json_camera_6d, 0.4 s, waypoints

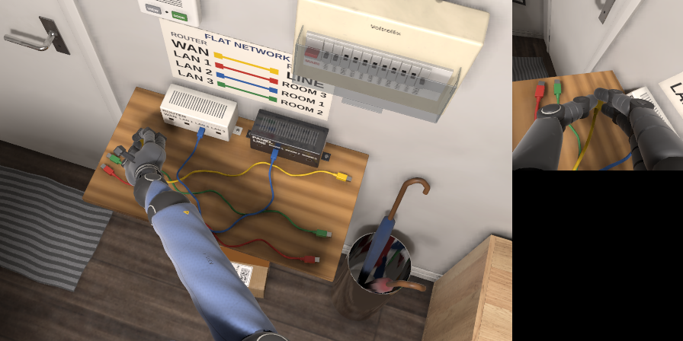R -293 -70 1494, -26 -44 86, 68 -71 -16, 0, tips 0 -11 176, 15 3 174, -15 17 179. Base. Camera 1432, 0 -40 -91
{"arm": {"position": [-0.293, -0.070, 1.494], "rotation": [-0.683, -0.545, -0.486, 0.682, -0.715, -0.156], "gripper": 0.000, "thumb": [0.000, -0.011, 0.176], "index": [0.015, 0.003, 0.174], "middle": [-0.015, 0.017, 0.179]}, "base": [0.000, 0.000, 0.000]}

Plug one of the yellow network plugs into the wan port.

{"arm": {"position": [-0.278, -0.075, 1.507], "rotation": [-0.565, -0.729, -0.387, 0.823, -0.467, -0.324], "gripper": 0.000, "thumb": [0.000, -0.001, 0.171], "index": [0.015, 0.001, 0.173], "middle": [-0.015, 0.002, 0.173]}, "base": [0.000, 0.000, 0.000]}
